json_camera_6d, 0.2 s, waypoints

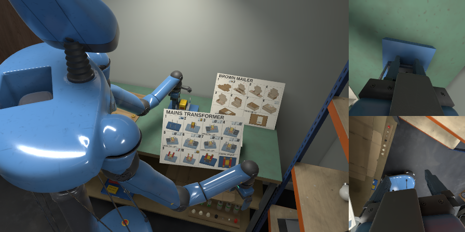R 303 390 1167, -4 76 65, 38 62 -69, 94. L 4 -73 1651, -4 76 65, 23 -63 74, 38. Base. Camera 1936, 4 -76 -65
{"right": {"position": [0.303, 0.390, 1.167], "rotation": [0.925, -0.219, 0.311, 0.378, 0.616, -0.691], "gripper": 0.094}, "left": {"position": [0.004, -0.073, 1.651], "rotation": [-0.972, -0.183, 0.150, 0.233, -0.628, 0.743], "gripper": 0.038}, "base": [0.000, 0.000, 0.000]}

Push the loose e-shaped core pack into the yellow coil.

{"right": {"position": [0.303, 0.390, 1.167], "rotation": [0.925, -0.219, 0.311, 0.378, 0.616, -0.691], "gripper": 0.094}, "left": {"position": [0.005, -0.073, 1.652], "rotation": [-0.972, -0.180, 0.152, 0.233, -0.628, 0.743], "gripper": 0.038}, "base": [0.000, 0.000, 0.000]}
